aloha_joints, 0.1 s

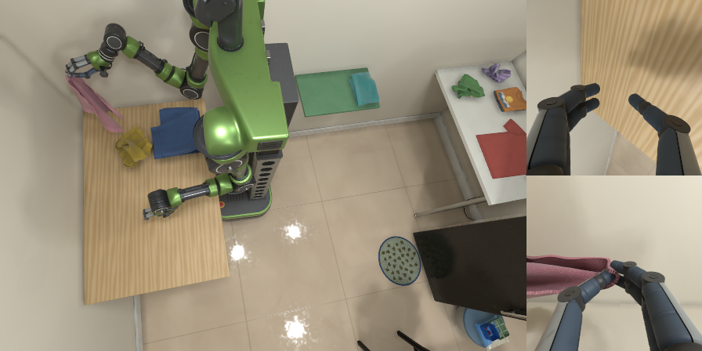R joints 17 12 125 25 -99 -25, 642 -252 530, 93 35 -11, 10 3 99, 0, tips 0 -7 145, 12 3 146, -12 4 147. L joints 12 -16 119 0 -105 -5, 434 290 212, 61 8 -79, -78 -11 -62, 40, tips 0 29 146, 12 -28 147, -12 -28 147. Torso joints 818. Base. Camera 75 533 1524, -12 -27 -95, -99 14 9
[0.214, -0.273, 2.079, 0.001, -1.835, -0.082, 0.32, 0.000, 0.029, 0.146, 0.012, -0.028, 0.147, -0.012, -0.028, 0.147, 0.290, 0.206, 2.186, 0.441, -1.721, -0.429, 0.00, 0.000, -0.007, 0.145, 0.012, 0.003, 0.146, -0.012, 0.004, 0.147, 0.818, 0.000, 0.000, 0.000]

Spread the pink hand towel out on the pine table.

[0.214, -0.274, 2.079, 0.001, -1.835, -0.082, 0.32, 0.000, 0.030, 0.146, 0.012, -0.028, 0.147, -0.012, -0.028, 0.146, 0.290, 0.206, 2.186, 0.442, -1.720, -0.429, 0.00, 0.000, 0.024, 0.124, 0.012, -0.021, 0.132, -0.012, -0.022, 0.131, 0.818, 0.000, 0.000, 0.000]
